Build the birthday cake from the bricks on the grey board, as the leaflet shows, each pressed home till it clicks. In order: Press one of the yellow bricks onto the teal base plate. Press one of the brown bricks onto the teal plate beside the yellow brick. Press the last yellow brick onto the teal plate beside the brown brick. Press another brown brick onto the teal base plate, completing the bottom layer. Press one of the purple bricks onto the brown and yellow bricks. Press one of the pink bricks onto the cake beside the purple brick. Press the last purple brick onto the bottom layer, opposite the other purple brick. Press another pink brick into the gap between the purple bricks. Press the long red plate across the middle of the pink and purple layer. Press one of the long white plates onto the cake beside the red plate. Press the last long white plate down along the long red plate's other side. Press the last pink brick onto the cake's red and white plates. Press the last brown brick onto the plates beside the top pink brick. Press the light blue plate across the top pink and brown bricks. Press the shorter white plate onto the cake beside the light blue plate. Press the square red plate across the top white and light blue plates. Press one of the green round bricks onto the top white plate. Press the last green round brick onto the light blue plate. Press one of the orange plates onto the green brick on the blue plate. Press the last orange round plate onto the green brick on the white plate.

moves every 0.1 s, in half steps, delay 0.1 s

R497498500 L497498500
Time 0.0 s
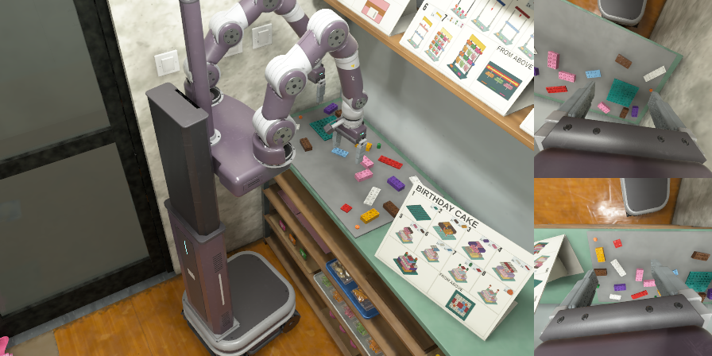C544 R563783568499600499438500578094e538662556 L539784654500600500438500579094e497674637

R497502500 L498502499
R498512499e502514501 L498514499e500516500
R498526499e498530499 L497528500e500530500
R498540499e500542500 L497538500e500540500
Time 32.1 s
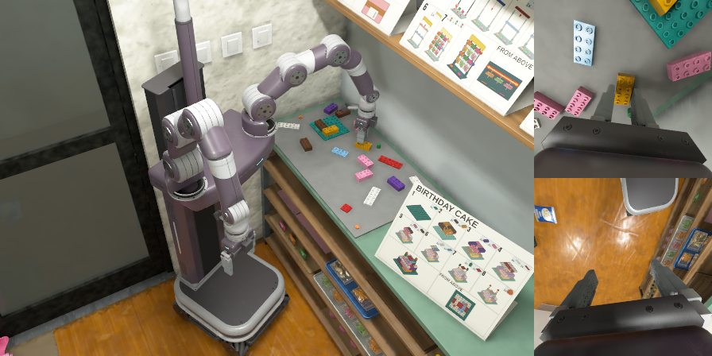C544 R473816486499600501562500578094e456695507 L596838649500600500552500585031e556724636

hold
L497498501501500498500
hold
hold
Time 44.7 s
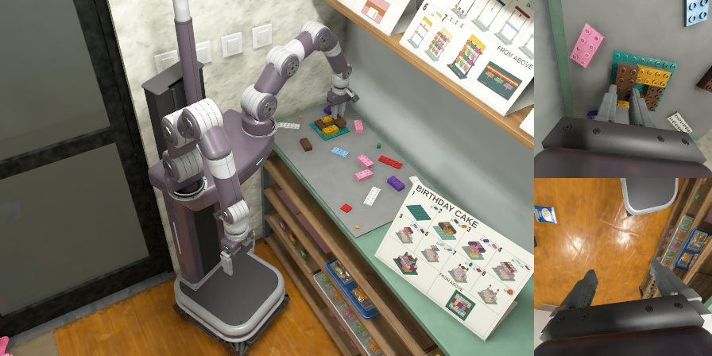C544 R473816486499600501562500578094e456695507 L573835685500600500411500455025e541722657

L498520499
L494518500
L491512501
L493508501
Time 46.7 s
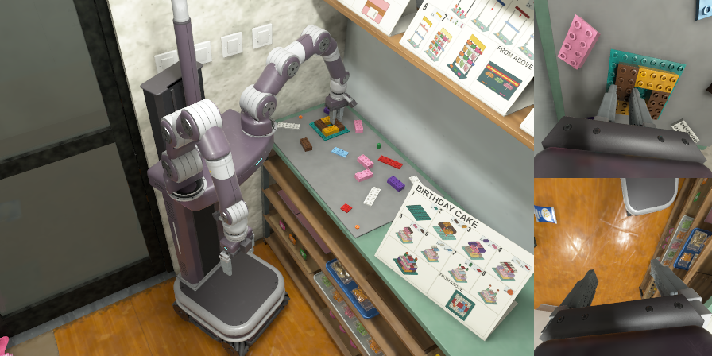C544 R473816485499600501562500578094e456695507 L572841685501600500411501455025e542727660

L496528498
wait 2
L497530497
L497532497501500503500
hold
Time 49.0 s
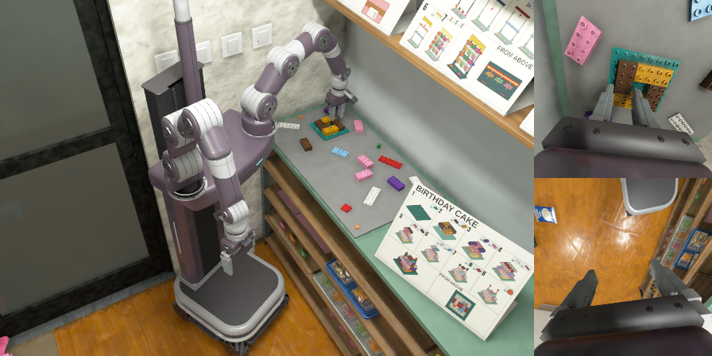C544 R473816486499600501562500578094e456695507 L572835688500600501412500452034e540723660

L493504581500472500500
L491508589500470500500
L492508588501472498500
L493508564501478498500
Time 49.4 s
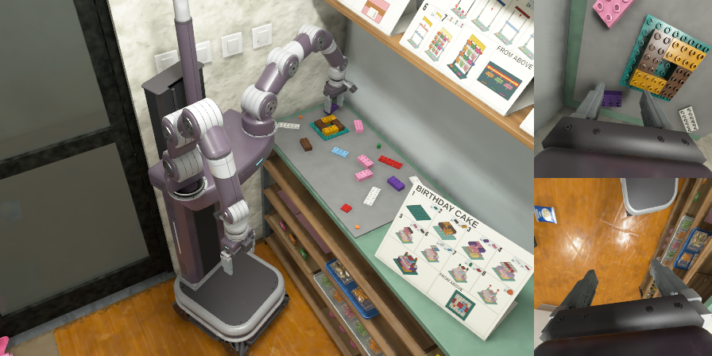C544 R473816486499600501562500578094e456695507 L571836704499600500422499437064e538730667

L494506541501486498500
L497506518
L500506504502498501500
hold
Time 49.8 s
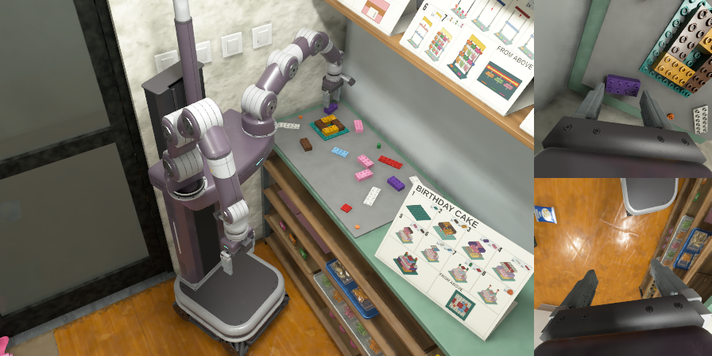C544 R473816486499600501562500578094e456695507 L570838714500600499430500429064e536736672

hold
hold
L499506497
L499514497501502498500
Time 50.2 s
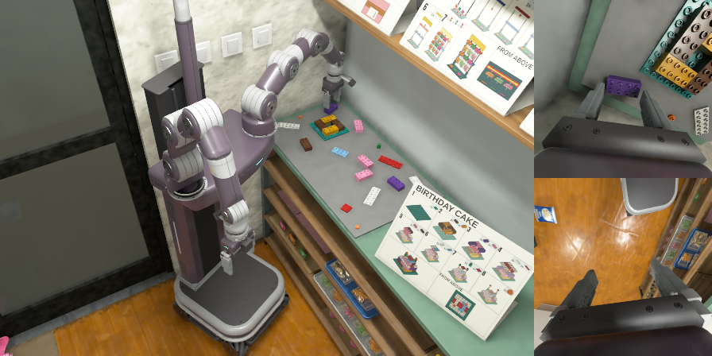C544 R473816486499600501562500578094e456695507 L570839714500600500430500429064e537737672

L499516497
L498512499
L498506499
L498502499500500500495
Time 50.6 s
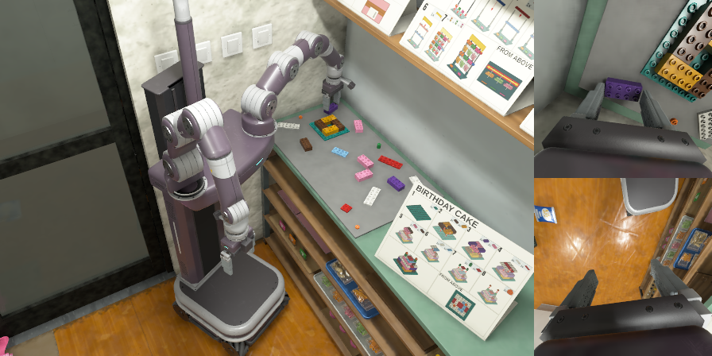C544 R473816486499600501562500578094e456695507 L570842714500600500429500429064e537739673

L498502499
L498502499
hold
L499500497500500500487
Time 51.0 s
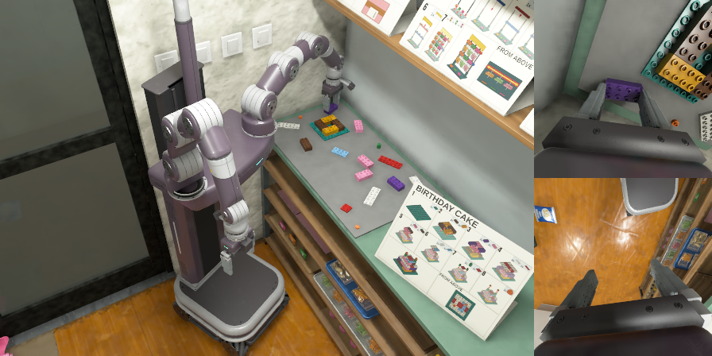C544 R473816486499600501562500578094e456695507 L570843714500600500429500429059e537740673

hold
hold
hold
L500482500500500500490
L498464495500502500500
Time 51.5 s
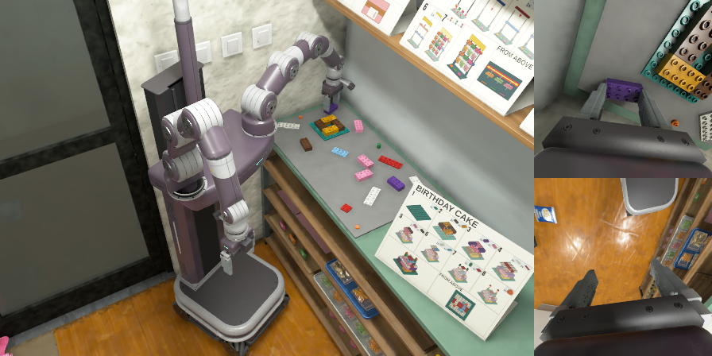C544 R473816486499600501562500578094e456695507 L570843714500600500430500429057e537740673

L489452478500506500500
L478454459500514500500
L469464438500522500500
L463476422499526502500
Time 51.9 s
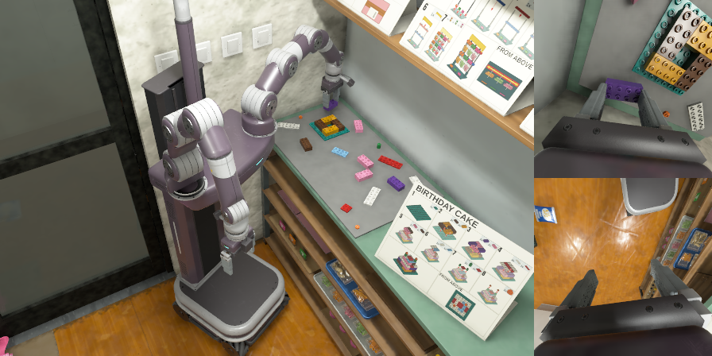C544 R473816486499600501562500578094e456695507 L568835709501600501426501433057e535730669

L460486414499528502500
L461494417497528501500
L468498435497522501500
L478500459497514501500
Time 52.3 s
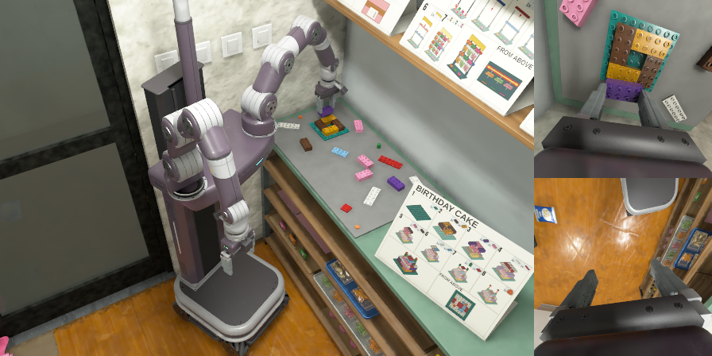C544 R473816486499600501562500578094e456695507 L561832692501600501414501449057e533718661

L489502480
L496504494
hold
hold
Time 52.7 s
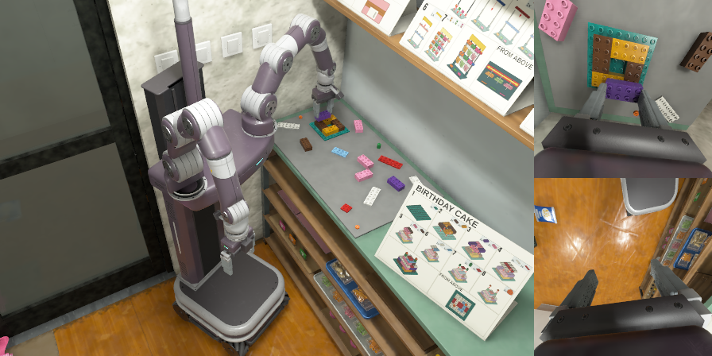C544 R473816486499600501562500578094e456695507 L558832687500600500411500455057e532716659

hold
L499504497
L501510498
L500510500
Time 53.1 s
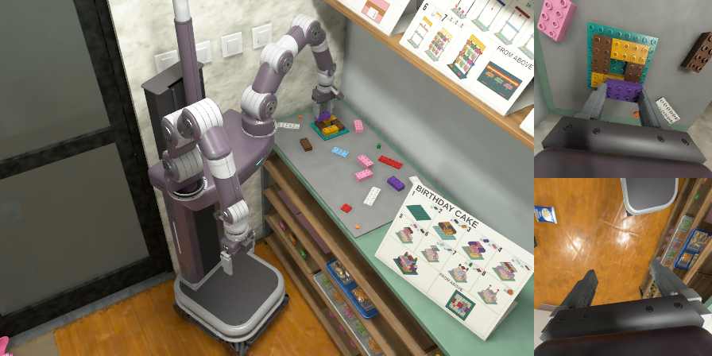C544 R473816486499600501562500578094e456695507 L558833687500600500411500455057e532716660

L498510499
L496508498
L498504499
hold
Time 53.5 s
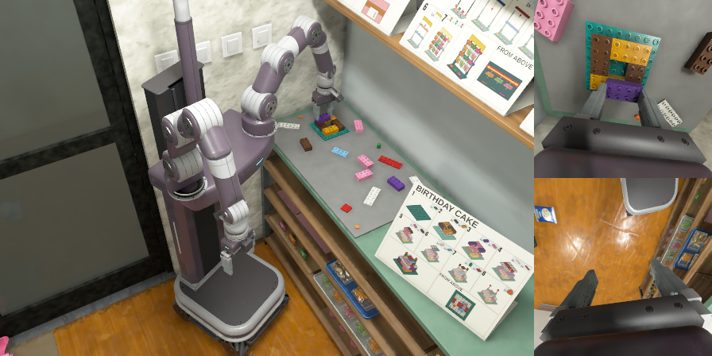C544 R473816486499600501562500578094e456695507 L558836687500600500411500455057e533718660

hold
L498508499
L498516499
L498524499
L498530499
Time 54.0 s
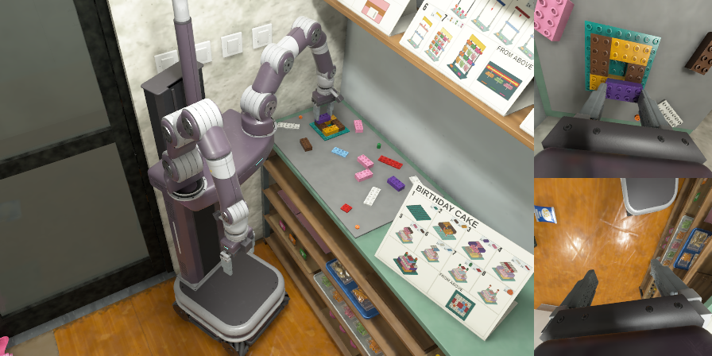C544 R473816486499600501562500578094e456695507 L558836687500600500411500455057e533719661

L498526499
hold
hold
L498512499
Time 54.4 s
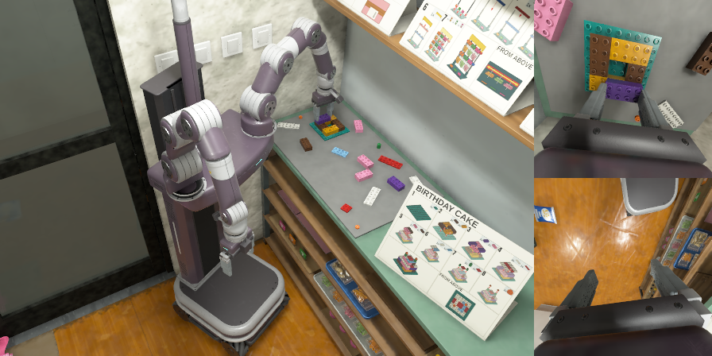C544 R473817485499600501562500578094e456695507 L558837687500600500411500455057e534720661

L498500499500500500510
L498498499500500500509
hold
hold
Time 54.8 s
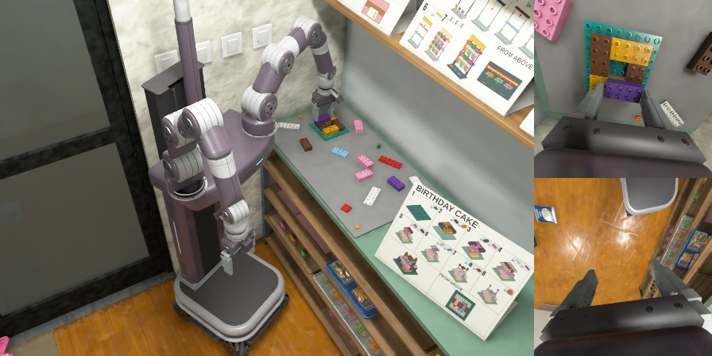C544 R473816486499600500562500578094e456695508 L558837687500600500411500455066e533719661

L497496497
hold
hold
hold
L498480499
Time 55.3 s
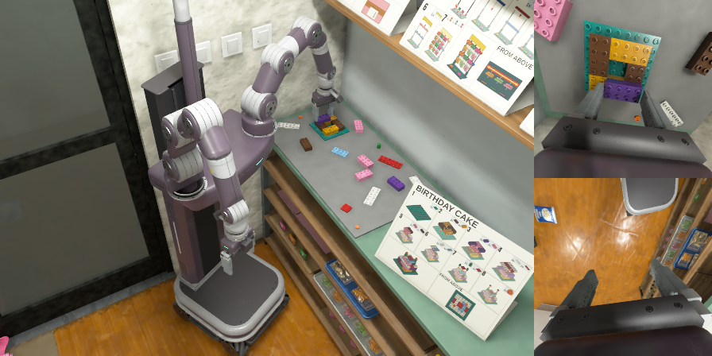C544 R473816486499600501562500578094e456695507 L558836687500600500411500455066e533719661

L500466496
L512468475
L528480449500498500466
L545494423
